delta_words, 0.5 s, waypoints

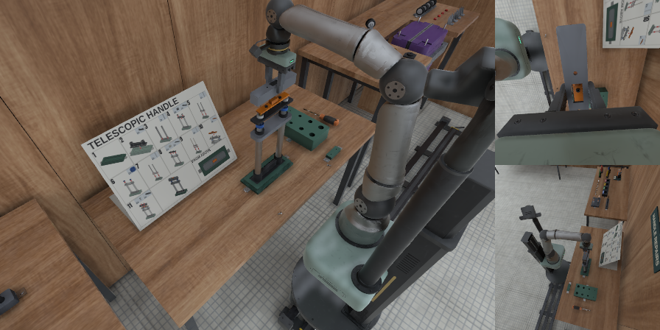R 87 528 821, 0 100 -1, -72 0 69, 35. Base. Camera 1633, 0 74 67, 100 0 0

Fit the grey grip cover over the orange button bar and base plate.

R left 2 down 34 near 1 close 10 B500500500
